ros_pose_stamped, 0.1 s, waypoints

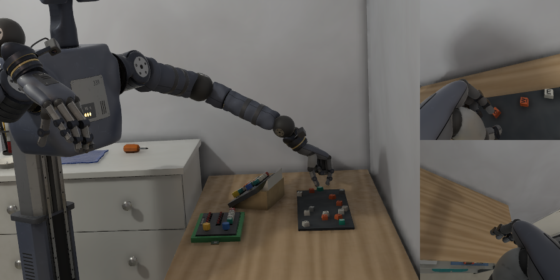R 436 -428 442, 0 0 -100, 100 0 0, 96, tips 15 -12 123, 21 106 124, 4 106 125, -13 107 122, -28 104 102. L 489 651 71, 15 -15 -98, -68 -73 1, 11, tips 15 -28 125, 16 -65 125, 6 -44 75, -10 -40 66, -21 -39 60. Base. Camera 1296 -1282 675, -53 83 -21, 85 52 -7
right_pose: {position: {x: 0.4357, y: -0.4277, z: 0.4416}, orientation: {x: -0.707, y: -0.707, z: 0.000, w: 0.000}}
right_gripper: {position: 0.0960}
right_thumb: {thumb_x: 0.0149, thumb_y: -0.0120, thumb_z: 0.1231}
right_index: {index_x: 0.0211, index_y: 0.1056, index_z: 0.1242}
right_middle: {middle_x: 0.0039, middle_y: 0.1063, middle_z: 0.1253}
right_ring: {ring_x: -0.0126, ring_y: 0.1067, ring_z: 0.1216}
right_little: {little_x: -0.0282, little_y: 0.1044, little_z: 0.1022}
left_pose: {position: {x: 0.4885, y: 0.6511, z: 0.0713}, orientation: {x: 0.924, y: -0.365, z: 0.100, w: 0.043}}
left_gripper: {position: 0.0109}
left_thumb: {thumb_x: 0.0150, thumb_y: -0.0282, thumb_z: 0.1248}
left_index: {index_x: 0.0155, index_y: -0.0646, index_z: 0.1251}
left_middle: {middle_x: 0.0062, middle_y: -0.0437, middle_z: 0.0746}
left_ring: {ring_x: -0.0099, ring_y: -0.0404, ring_z: 0.0663}
left_little: {little_x: -0.0214, little_y: -0.0391, little_z: 0.0596}
base: {forward: 0.0000, left: 0.0000, turn_left: 0.000}

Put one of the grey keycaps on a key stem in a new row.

right_pose: {position: {x: 0.4356, y: -0.4280, z: 0.4416}, orientation: {x: -0.707, y: -0.707, z: 0.000, w: 0.000}}
left_pose: {position: {x: 0.5140, y: 0.7289, z: 0.0647}, orientation: {x: 0.992, y: -0.020, z: 0.128, w: 0.003}}
left_thumb: {thumb_x: 0.0150, thumb_y: -0.0284, thumb_z: 0.1251}
left_index: {index_x: 0.0153, index_y: -0.0647, index_z: 0.1255}
left_middle: {middle_x: 0.0055, middle_y: -0.0438, middle_z: 0.0743}
left_ring: {ring_x: -0.0095, ring_y: -0.0406, ring_z: 0.0659}
left_little: {little_x: -0.0212, little_y: -0.0389, little_z: 0.0604}
base: {forward: 0.0003, left: 0.0000, turn_left: 0.001}
